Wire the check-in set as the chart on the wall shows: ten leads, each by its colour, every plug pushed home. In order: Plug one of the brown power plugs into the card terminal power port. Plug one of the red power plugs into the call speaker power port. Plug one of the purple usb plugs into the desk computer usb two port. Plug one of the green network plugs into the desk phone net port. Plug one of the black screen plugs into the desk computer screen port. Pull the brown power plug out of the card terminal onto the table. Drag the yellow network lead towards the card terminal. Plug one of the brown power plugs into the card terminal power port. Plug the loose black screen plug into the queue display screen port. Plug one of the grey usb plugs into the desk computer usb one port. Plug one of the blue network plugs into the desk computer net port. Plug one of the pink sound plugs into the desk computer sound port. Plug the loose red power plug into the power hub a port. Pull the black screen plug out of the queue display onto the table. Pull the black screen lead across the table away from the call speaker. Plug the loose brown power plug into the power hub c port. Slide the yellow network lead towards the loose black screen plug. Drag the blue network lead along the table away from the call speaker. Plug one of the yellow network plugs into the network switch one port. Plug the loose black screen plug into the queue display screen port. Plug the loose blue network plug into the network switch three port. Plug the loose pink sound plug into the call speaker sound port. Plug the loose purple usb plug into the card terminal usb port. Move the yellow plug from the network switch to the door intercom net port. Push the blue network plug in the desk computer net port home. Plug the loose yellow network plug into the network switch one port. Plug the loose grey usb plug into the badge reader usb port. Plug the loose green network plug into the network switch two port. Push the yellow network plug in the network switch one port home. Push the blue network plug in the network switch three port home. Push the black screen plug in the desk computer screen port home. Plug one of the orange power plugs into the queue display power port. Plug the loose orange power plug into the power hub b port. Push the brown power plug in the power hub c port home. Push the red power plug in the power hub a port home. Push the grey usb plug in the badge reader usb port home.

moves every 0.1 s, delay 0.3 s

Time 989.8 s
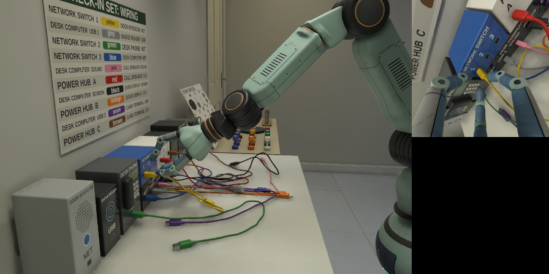C513 R470563453419557515556582489031t500476648i520512647m480512647e589475453

R513502518501499498500
R520501527501498495500t500498500
R525502534502498492500
R531502542502497491500
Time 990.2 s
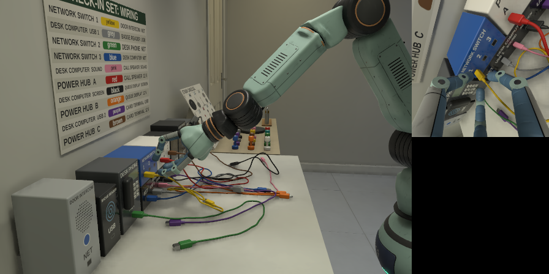C513 R473564458420559515558581491034t500475647i522512647m479512647e591473454

R535503547501497491500
R536504549500498491500
R537505550500498492500
R537505549499498494500
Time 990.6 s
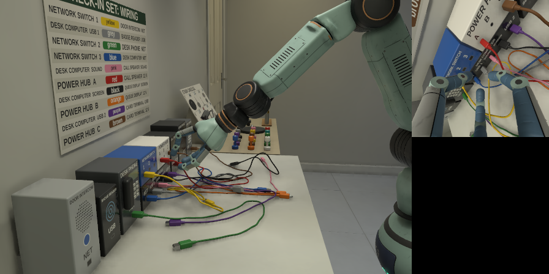C513 R485564474427567513567574495035t500475647i522513647m478513647e600469458

R538505551499498496500
R537506550499499498500
R537506550499499499500
R536506550498500500500
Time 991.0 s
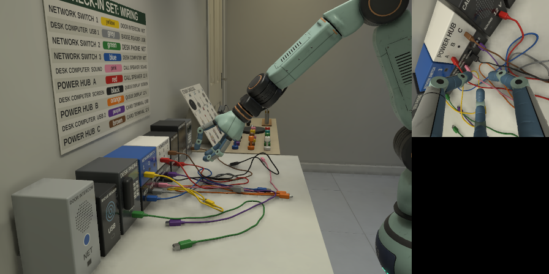C513 R502566496433573510573568496035t500475647i522513647m478513647e606467461

R535507549498500501500
R534508549499500503500
R533508548499500505500
R530509544500500507500
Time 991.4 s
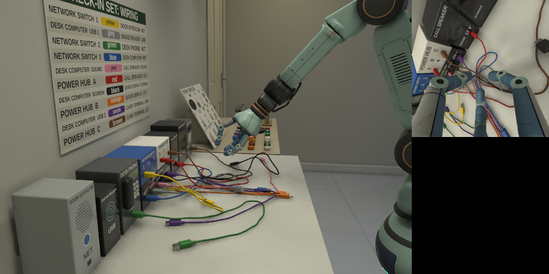C513 R518568517432573507573568495035t500475647i522513647m478513647e607467465

R526510540500499508500
R520512534500499508500
R515513528501499508500
R508515520501499506500
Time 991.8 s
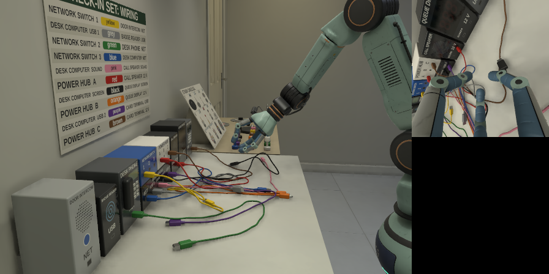C513 R531572537425566505566575495035t500475647i522513647m478513647e605470477

R502515513500499504500
R499509506
hold
R500500500
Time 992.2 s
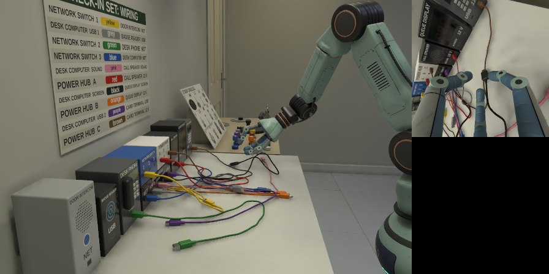C513 R535578546419559504559581497035t500475647i522513647m478513647e602475489

hold
R499501499500501500500
R495504493500505500500
R491508488501510500500
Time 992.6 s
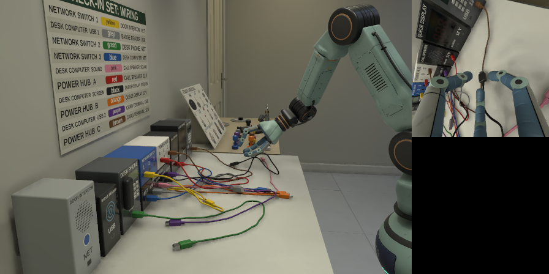C513 R535579547419559504559581497035t500475647i522513647m478513647e602476490

R489510488501512500500
R490511491500512500500
R491510494500512500500
R492508496500512499500
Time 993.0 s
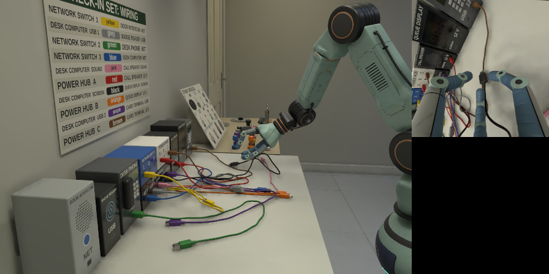C513 R531582543420558514558581490035t500475647i522513647m478513647e600475486

R493506498500510499500
R494504499500506500500
R496503500500503500500
R498502501t500506500i495497500m505497500
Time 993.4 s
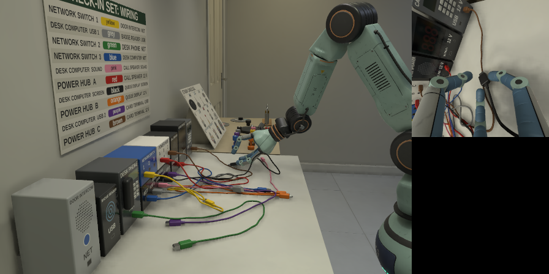C513 R528585542424559527556581480035t500475647i522513647m478513647e597475483

R499503501
R499504500t500506500i495497500m505497500
R500504500t500506500i494497500m505497500
R500504500t500505500i499499500m501500500
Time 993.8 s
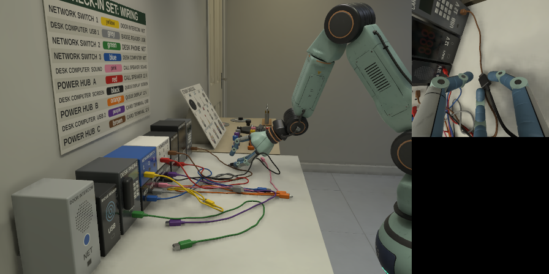C513 R527587542425559529555581479026t500480647i518510647m482510647e596476483

R500504500t500506500i499500499
R500504500t500506500
R500503500t500506500
R500502500t500506499m501500499
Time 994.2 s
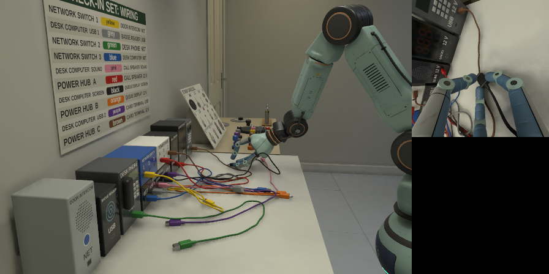C513 R527588542425559529555581479021t500486647i518509648m482509647e595477484

Rt500506500
Rt500505500
Rt500505500
Rt500501499i498500499m502500499
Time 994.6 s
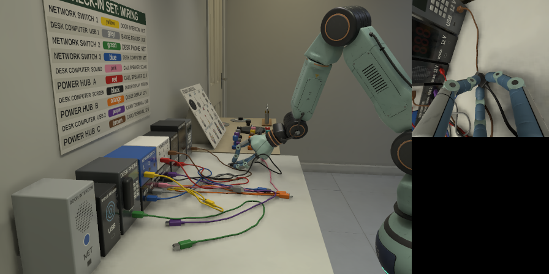C513 R527589542425559529555581479015t500494647i518509647m482509647e595477485

Rt500506496i491496496m509496496
Rt500510494i485492493m515492493
Rt500512493i482490491m518491491
R500498500
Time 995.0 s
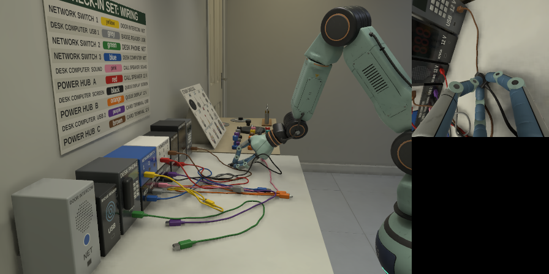C513 R527589542425559529555581479012t500497646i517509646m483509646e595477485

R499495500
R497486500
R493478500500499500500
R482477499501497501500
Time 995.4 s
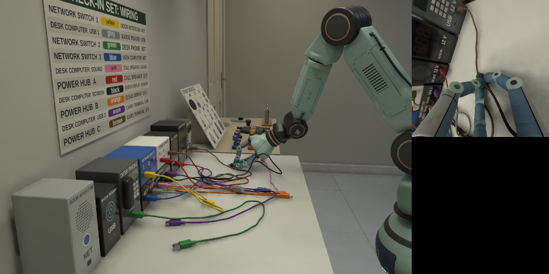C513 R526588542425559529555581479008t500500644i516507646m484507646e595477484

R468481500501495502500
R455491501500493503500
R450502503500492503500
R453508504501492503500
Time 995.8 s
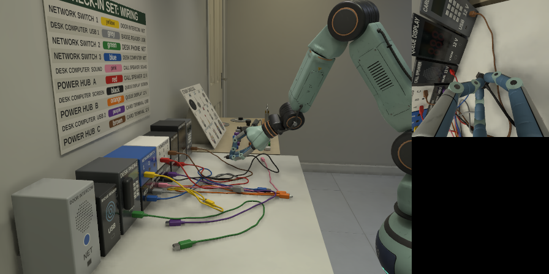C513 R519579542423558526555582482008t500500644i516507646m484507646e597475480

R457510504501493502500
R463510505500495502500
R469509505500497502500
R476506504
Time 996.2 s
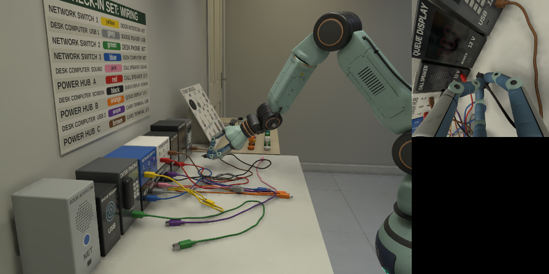C513 R496582543418555517554584489008t500500644i516507646m484507646e587483487

R482504503
R490502502
hold
hold
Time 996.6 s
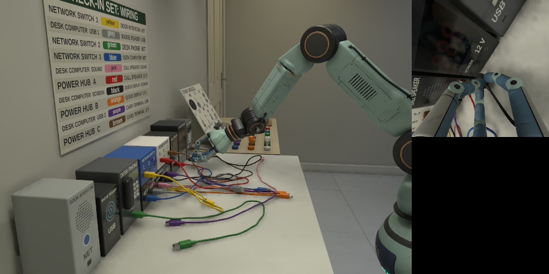C513 R487584545417554515553584490008t500500644i516507646m484507646e581489490

hold
R500499501501502500500
R499498502501503500500
R497498502501503500500
R496499502501503500500
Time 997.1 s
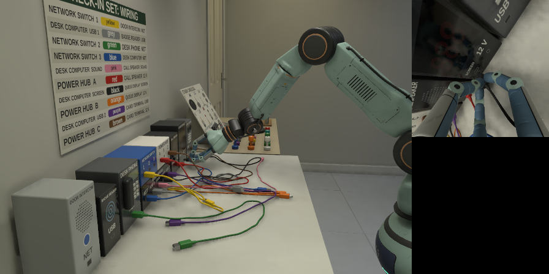C513 R486584545417554516553584490008t500500644i516507646m484507646e581489490

R496501500
R496502499
R497503499
R497503499
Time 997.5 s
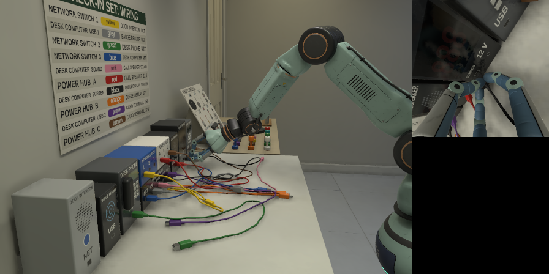C513 R485584546418553520552585489008t500500644i516507646m484507646e580490489

R497502499
hold
R497500500
R496500501
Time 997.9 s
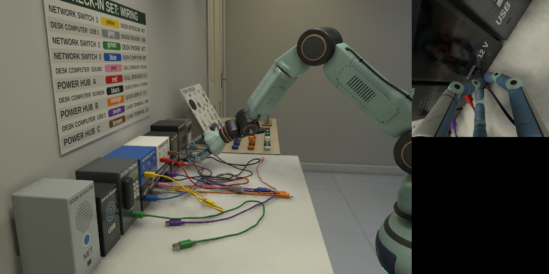C513 R483585545418553521552585489008t500501644i516507646m484507646e580490489

hold
hold
hold
R497501500
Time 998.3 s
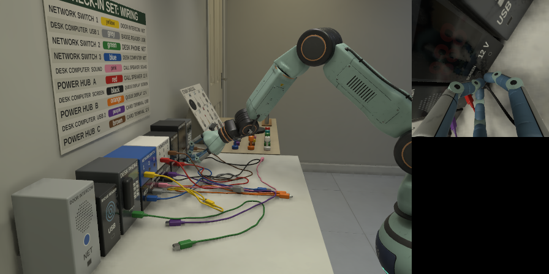C513 R483584545418553521552584489008t500501644i516507646m484508646e579491490

R495501500
R494501500
R494501501
Rt500506497i482493491m516490492
hold
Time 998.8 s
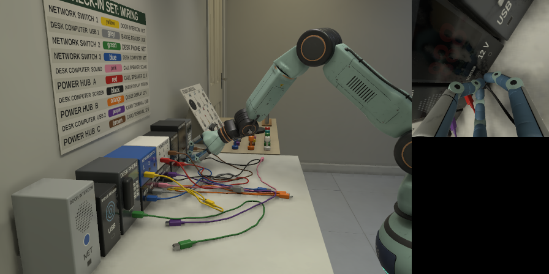C513 R482585545418554521552584489009t500502643i516507646m484508646e579491490

Rt500504498i485496492m515494492
R498499499500500501500
Rt500501499
R498500500
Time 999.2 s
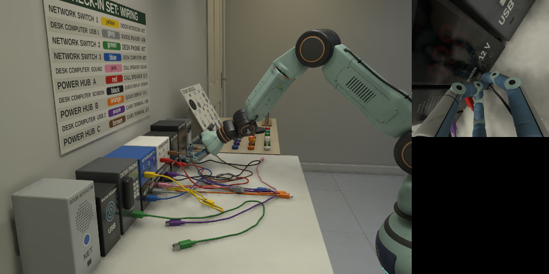C513 R481585546418554521552584489009t500507641i514504645m485503645e579491490

R498500500t500503498i482494490m518494490
R497500500t500507495i477491485m523491485
R495499501t500507494i476490484m524491484
R494499501
